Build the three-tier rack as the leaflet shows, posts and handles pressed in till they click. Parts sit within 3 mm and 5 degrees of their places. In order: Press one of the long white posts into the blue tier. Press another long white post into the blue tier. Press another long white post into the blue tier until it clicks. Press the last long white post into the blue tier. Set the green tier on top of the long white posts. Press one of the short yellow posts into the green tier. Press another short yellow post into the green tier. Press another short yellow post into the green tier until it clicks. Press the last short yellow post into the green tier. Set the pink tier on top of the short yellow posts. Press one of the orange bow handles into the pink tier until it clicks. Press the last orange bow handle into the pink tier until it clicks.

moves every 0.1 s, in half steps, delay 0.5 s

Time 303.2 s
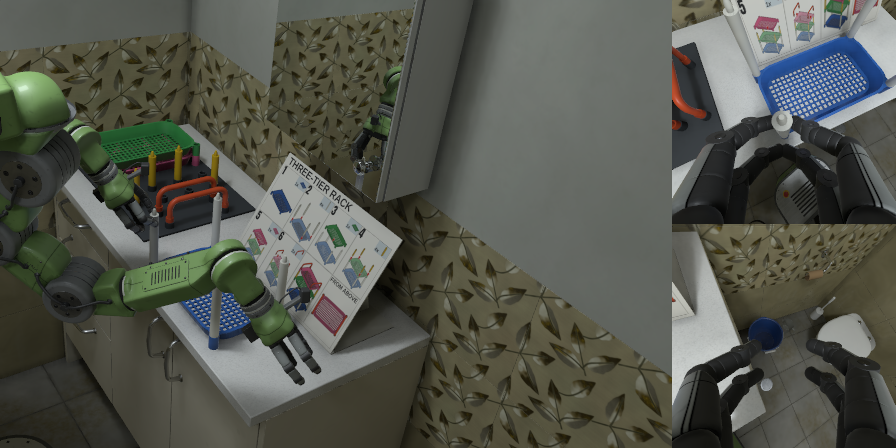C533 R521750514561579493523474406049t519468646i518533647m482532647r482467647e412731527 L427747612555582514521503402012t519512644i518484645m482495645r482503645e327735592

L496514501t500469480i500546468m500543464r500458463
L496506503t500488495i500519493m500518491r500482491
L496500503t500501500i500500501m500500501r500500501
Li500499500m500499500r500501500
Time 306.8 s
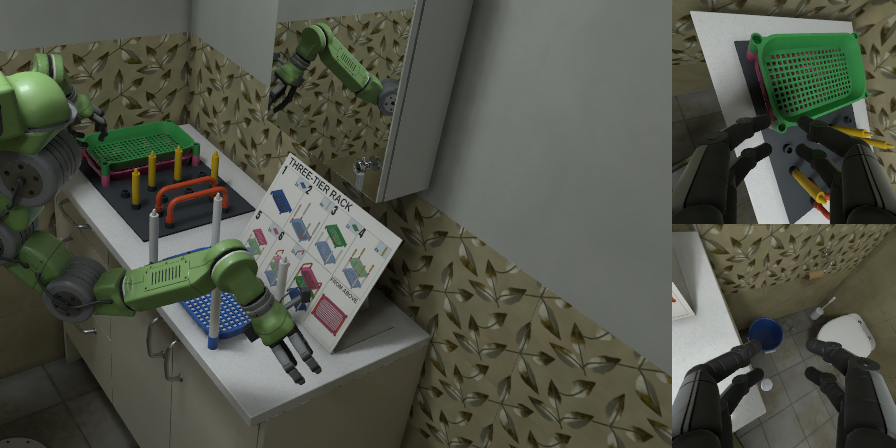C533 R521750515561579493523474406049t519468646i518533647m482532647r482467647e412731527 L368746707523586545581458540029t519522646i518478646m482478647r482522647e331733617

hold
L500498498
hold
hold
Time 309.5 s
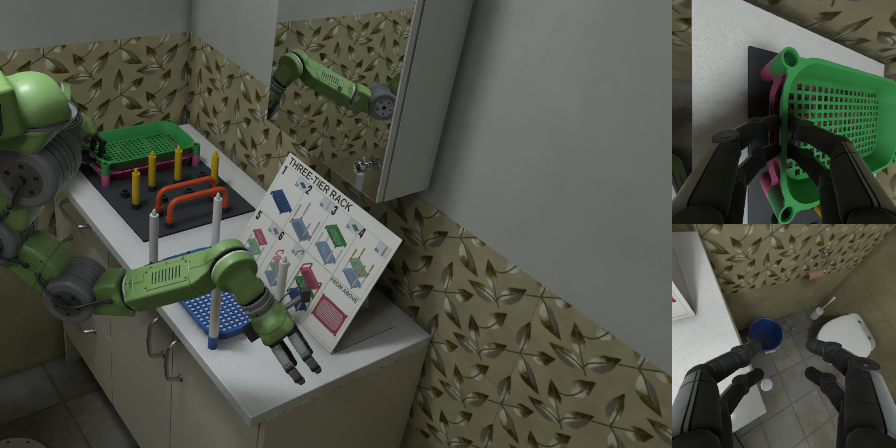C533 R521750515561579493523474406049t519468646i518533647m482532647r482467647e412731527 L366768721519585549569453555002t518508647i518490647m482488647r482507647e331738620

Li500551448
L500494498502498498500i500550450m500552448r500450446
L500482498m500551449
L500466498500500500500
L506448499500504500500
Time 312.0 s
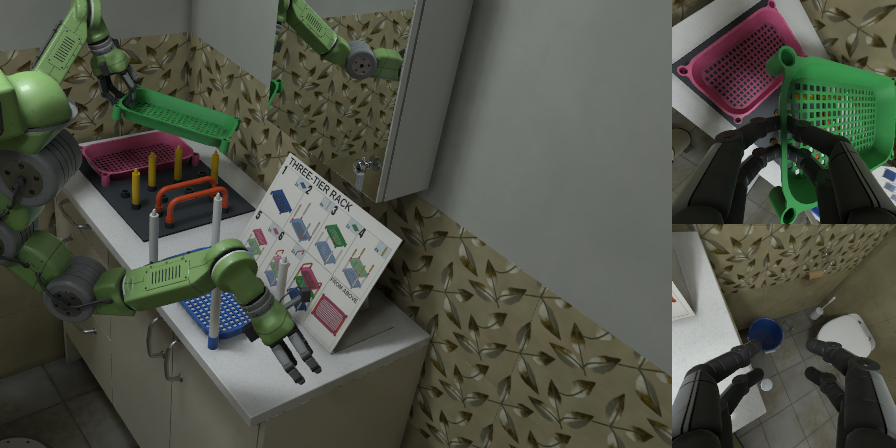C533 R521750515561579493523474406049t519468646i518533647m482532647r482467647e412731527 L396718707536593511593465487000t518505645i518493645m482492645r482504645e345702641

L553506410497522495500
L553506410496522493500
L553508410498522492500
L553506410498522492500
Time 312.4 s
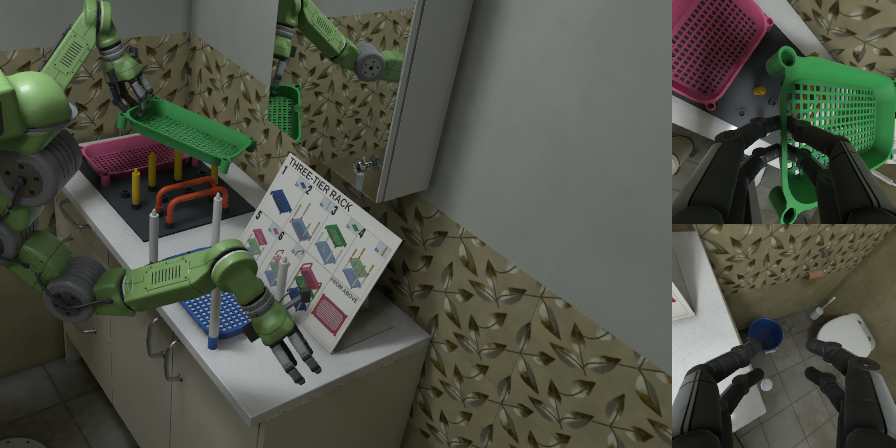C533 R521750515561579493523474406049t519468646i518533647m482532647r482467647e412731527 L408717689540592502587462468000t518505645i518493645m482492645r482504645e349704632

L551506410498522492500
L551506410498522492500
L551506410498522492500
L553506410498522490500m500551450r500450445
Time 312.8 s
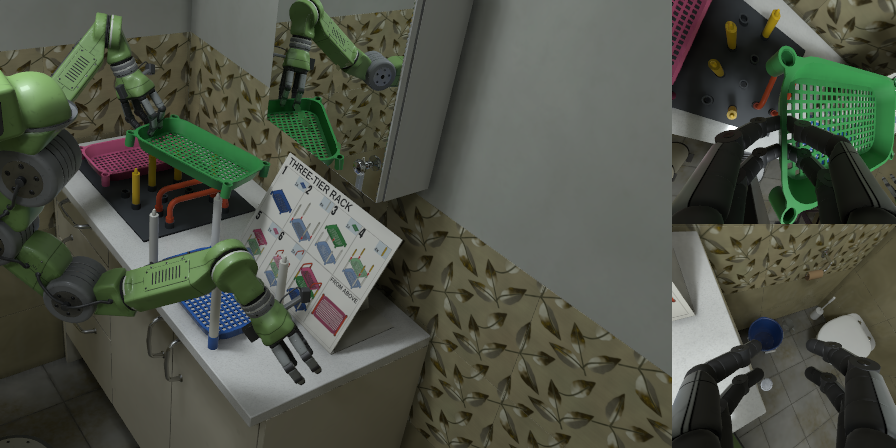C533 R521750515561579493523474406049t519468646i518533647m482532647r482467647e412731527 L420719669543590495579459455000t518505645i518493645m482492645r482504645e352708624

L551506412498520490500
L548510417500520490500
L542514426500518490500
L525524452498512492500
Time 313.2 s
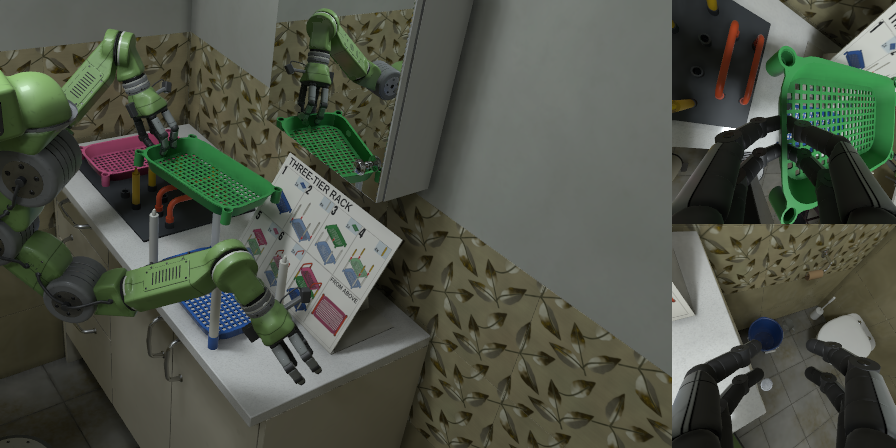C533 R521750515561579493523474406049t519468646i518533647m482532647r482467647e412731527 L432721650546588488569456443000t518505645i518493645m482492645r482504645e356712618

L510528478
L499518494
hold
L496498501
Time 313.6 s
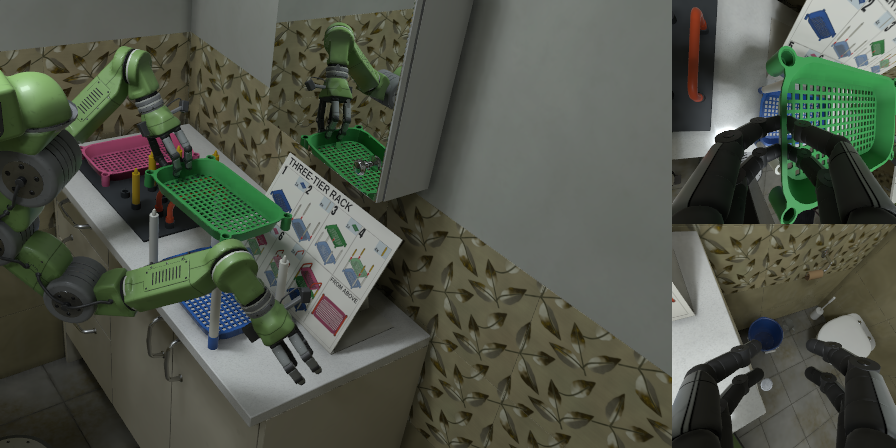C533 R521750515561579493523474406049t519468646i518533647m482532647r482467647e412731527 L444723631548585481557453433000t518505646i518493645m482492645r482504645e360716612

hold
hold
L498502500500502498500
L496508501
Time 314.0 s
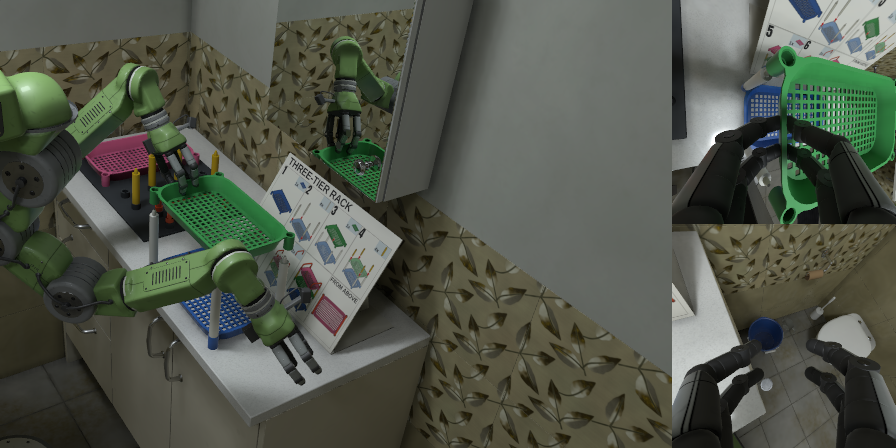C533 R521750515561579493523474406049t519468646i518533647m482532647r482467647e412731527 L447728626549584479554451431000t518505645i518493645m482492645r482504645e359719611

L496512499500504498500
L496514499500504498500
L498514500
L498514500
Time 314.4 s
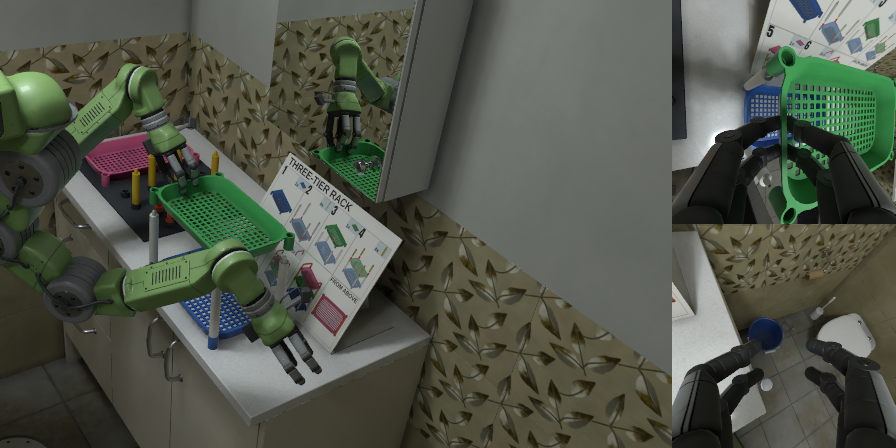C533 R521750514561579493523474406049t519468646i518533647m482532647r482467647e412731527 L447728626550584479553451431000t518505645i518493645m482492645r482504645e359720611

L498516498500500498500
L496518499
L496516499
L496514501
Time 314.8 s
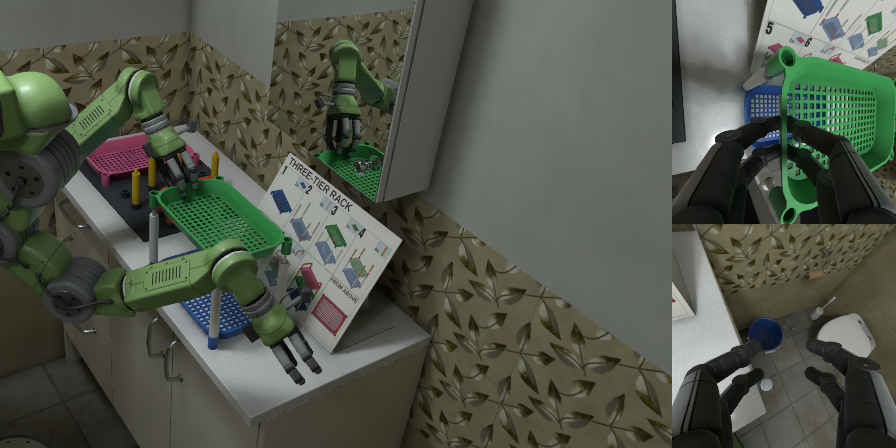C533 R521750515561579493523474406049t519468646i518533647m482532647r482467647e412731527 L447731626550584478551451430000t518505645i518493645m482492645r482504645e358721610

hold
hold
hold
L498502500500500500500t500477486i500532479m500532480r500467477
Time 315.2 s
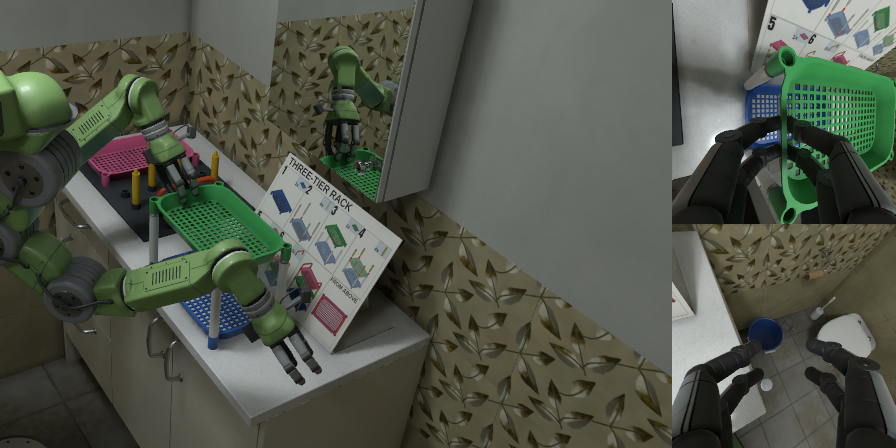C533 R521750515561579493523474406049t519468646i518533647m482532647r482467647e412731527 L447735626550584478551451429000t518505645i518493645m482492645r482504645e357723610

Lt500499500i500501500m500501500r500499500
Lt500501500i500499500m500499500r500501500
Lt500501500i500499500m500499500
Lt500501499i500499500m500499500r500500499
Lt500501499i500498500m500498500r500501499
Lt500509499i500491500m500491500r500510499
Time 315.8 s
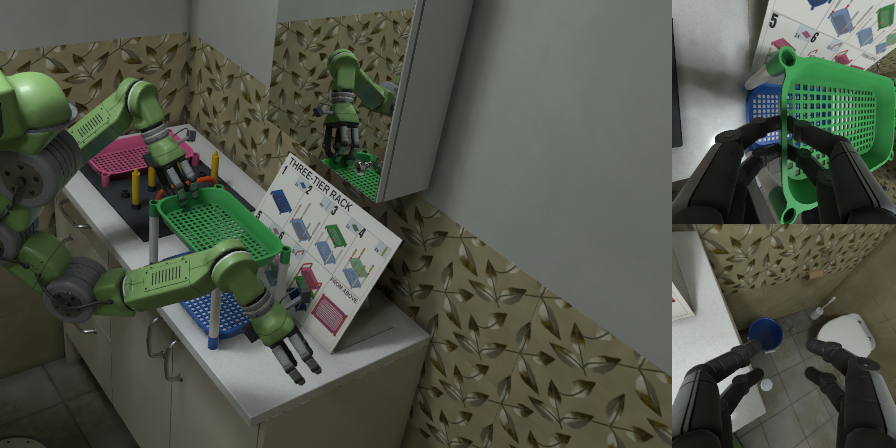C533 R521750514561579493523474406049t519468646i518533647m482532647r482467647e412731527 L447736626550584478551451429000t518505646i518492645m482492645r482505646e357724610

L496500499t500516500i500486501m500486500r500517500
Lt500512501i500489501m500490501r500513501
Lt500505501i500495501m500496501r500507501
hold
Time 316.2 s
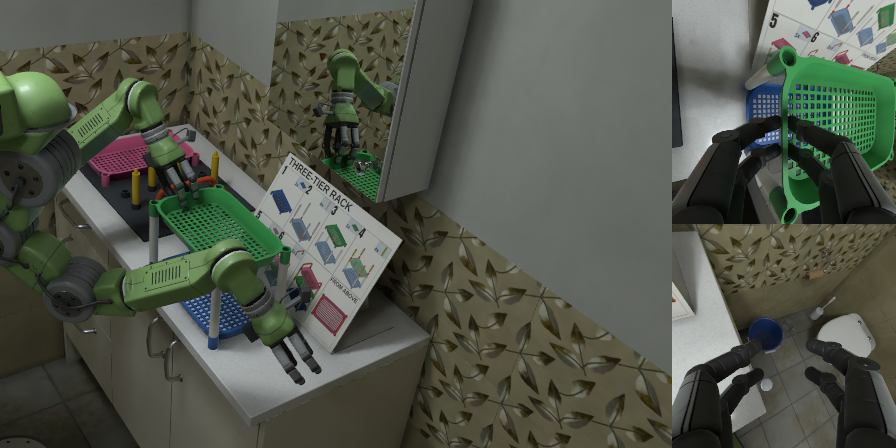C533 R521750515561579493523474406049t519468646i518533647m482532647r482467647e412731527 L447736626550584478551451429003t518509646i518490645m482489646r482508646e357724610

hold
L496488501
L495470503
L488448511502500500500
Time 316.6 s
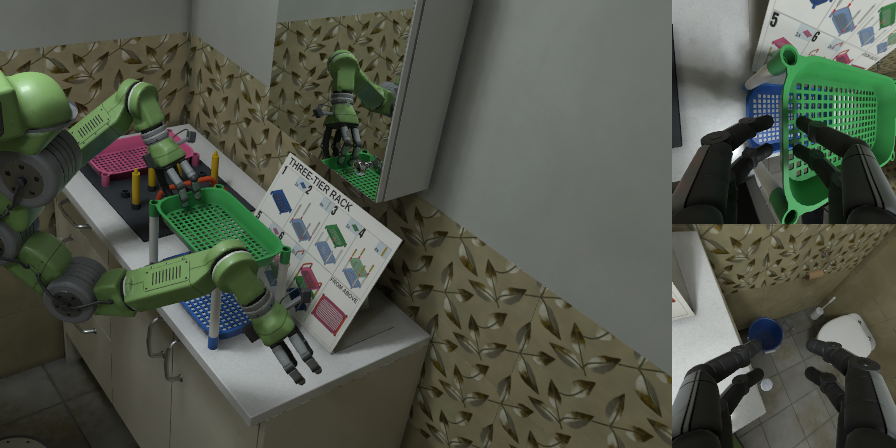C533 R521750515561579493523474406049t519468646i518533647m482532647r482467647e412731527 L447737626550584478551451429028t518522646i518478646m482478646r482522646e357724609

L475430517504498501500
Re500502500 L456428525509496502500m500499500e491456508
L434438536513492503500
L418452547517490505500t500501500i500499500
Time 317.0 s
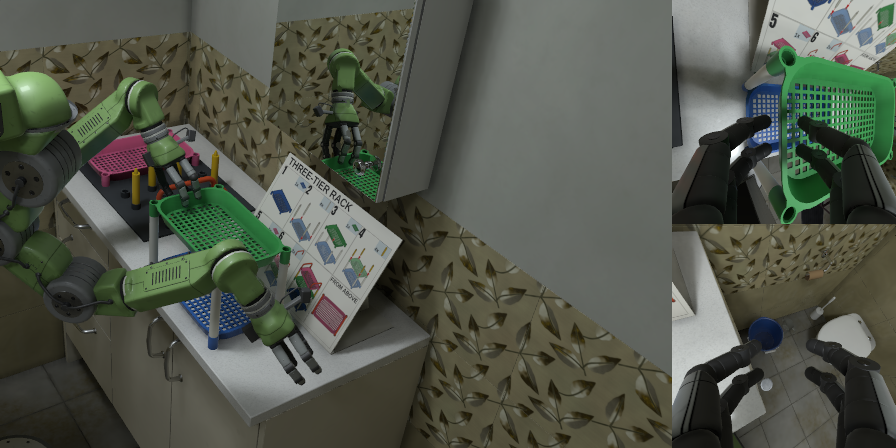C533 R521750515561579493523474406049t519468646i518533647m482532647r482467647e412731527 L446734626550584478551451429028t518522647i518478647m482478647r482522646e357723610

L414462558521488504500
L421470571524488505500m500499500r500501500
L433480583524488505500
L447488592526486505500t500501500i500499500r500501500
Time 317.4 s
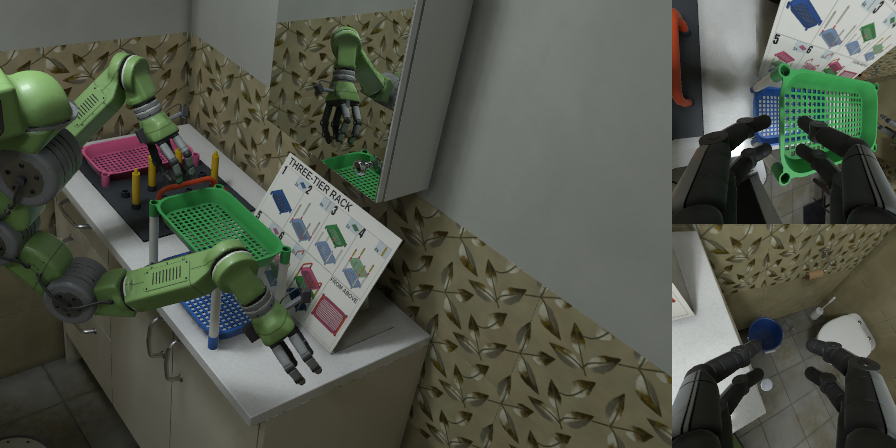C533 R521750515561579493523474406049t519468646i518533647m482532647r482467647e412731527 L438720632550585485554456428028t518522647i518478647m482478647r482522646e355715611

L457496601526486505500r500501500
L468508604523488503500
L479520604523488501500
L486534603523488501500m500499500r500501500
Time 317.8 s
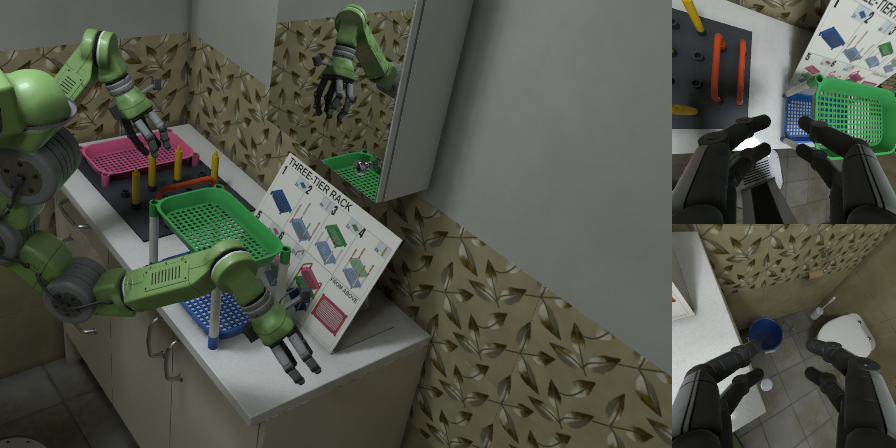C533 R521750514561579493523474406049t519468646i518533647m482532647r482467647e412731527 L422713647548588503561469427030t518523647i518477647m482477647r482523646e347711611

L496546599521490502500
L505556593518490500500
L512564587516492499500
L515568585514492499500t500501500i500499500
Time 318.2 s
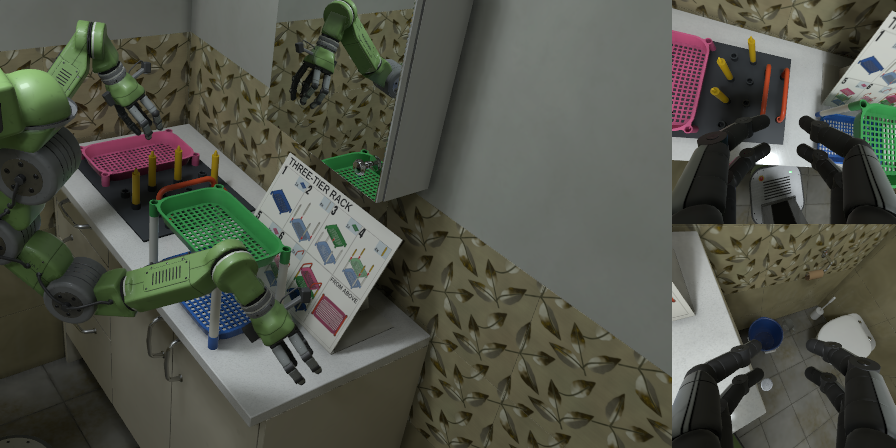C533 R521750515561579493523474406049t519468646i518533647m482532647r482467647e412731527 L415715670545587522568482429032t518524647i518476647m482477647r482524646e346712616

L517570582514492499500
L518572578514494499500
L517570574514494497500
L514562558512494498500
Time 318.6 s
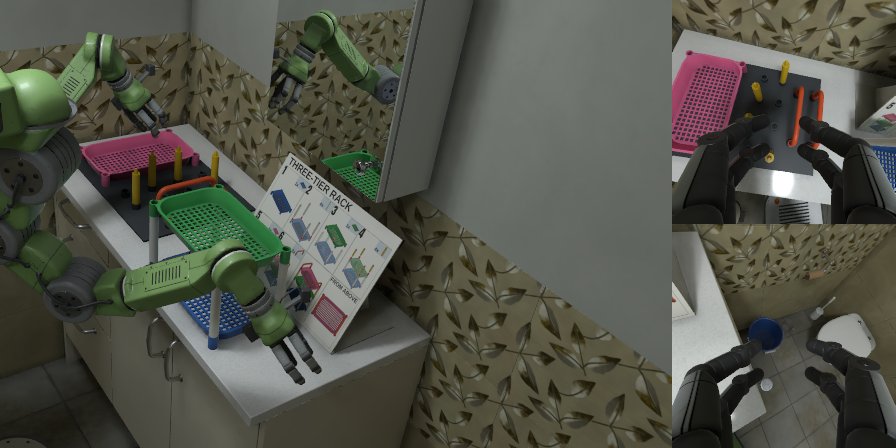C533 R521750515561579493523474406049t519468646i518533647m482532647r482467647e412731527 L416726690542584535573492432032t518524647i518476647m482476647r482524647e348718621

L510548537
L506532517
hold
hold
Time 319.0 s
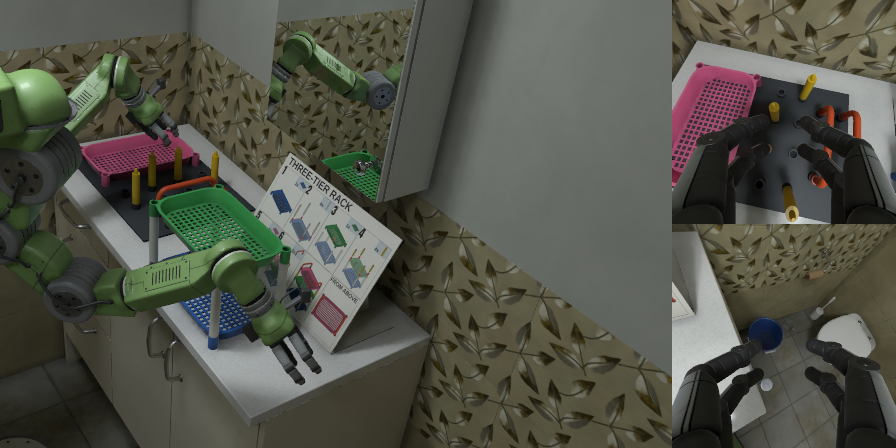C533 R521750515561579493523474406049t519468646i518533647m482532647r482467647e412731527 L420741708540580544576498435033t518525647i518475647m482476647r482524647e350722626

L500498498502500498500
hold
hold
L500516502
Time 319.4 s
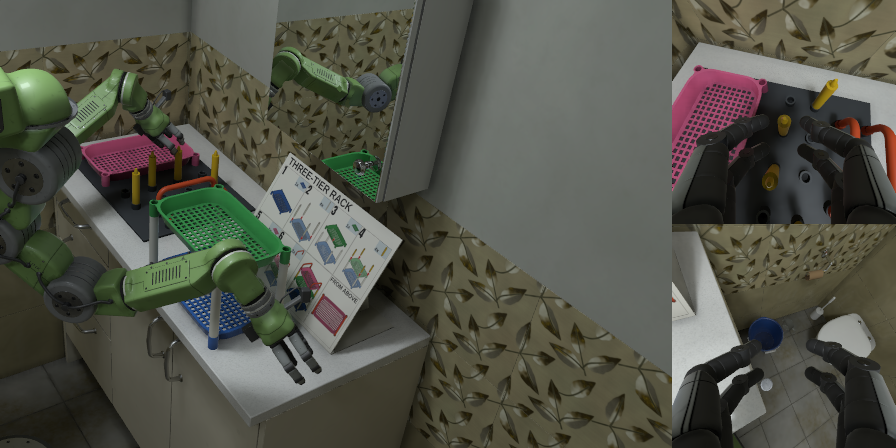C533 R521750515561579493523474406049t519468646i518533647m482532647r482467647e412731527 L421748713539579547577499437033t518525647i518475647m482476647r482524647e351724627

L503534504500500502500t500499500i500501500m500501500
L505546505t500495499i500508498m500508498r500493498
L506548507502500500500t500497500i500503500m500503500r500498500
L504544507502500500500t500495500i500505500m500505500r500496500
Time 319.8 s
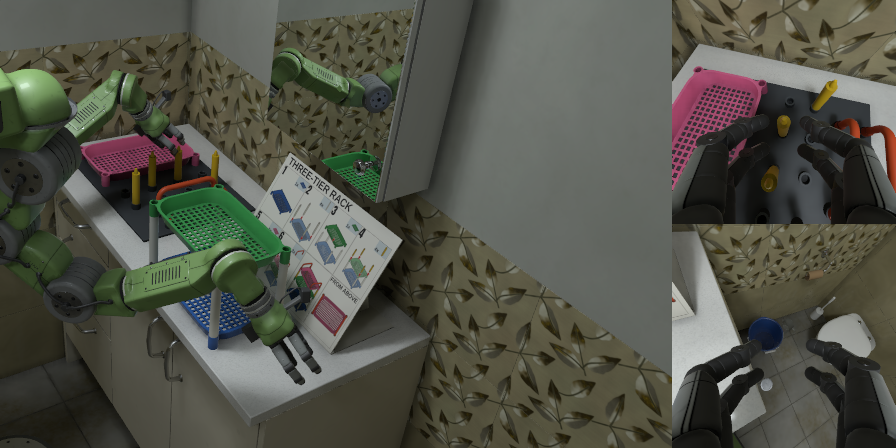C533 R521750515561579493523474406049t519468646i518533647m482532647r482467647e412731527 L422748713540578547577499437033t518525647i518475647m482476647r482524647e350724627

L501534504t500496501i500503501m500504501r500497501
L500518502t500495500i500504500m500505500
Lt500495500i500505500m500505500r500496500
L498498498t500494500i500505500m500506500r500495500
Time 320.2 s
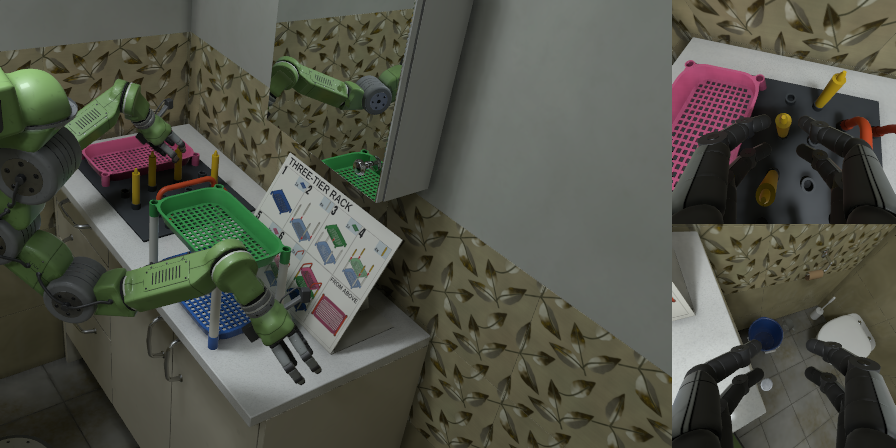C533 R521750515561579493523474406049t519468646i518533647m482532647r482467647e412731527 L423757715539579548577500437026t518521646i518480646m482480646r482521646e351726627

Lt500499500i500500499m500505500r500495500
Lt500500499i500500499m500506500r500495500
Lm500506500r500495500
Lm500506500r500495500
